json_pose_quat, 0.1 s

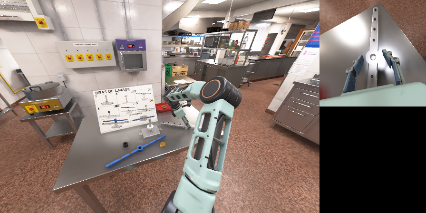R 409 -412 31, -25 -48 -84, -90 44 2, 69. Base. Camera -3 88 551, 73 -45 -51, -52 -85 0
{"arm": {"position": [0.409, -0.412, 0.031], "rotation": [0.245, 0.510, -0.812, 0.143], "gripper": 0.069}, "base": [0.000, 0.000, 0.000]}

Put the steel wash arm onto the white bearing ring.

{"arm": {"position": [0.409, -0.412, 0.028], "rotation": [0.244, 0.512, -0.811, 0.145]}}
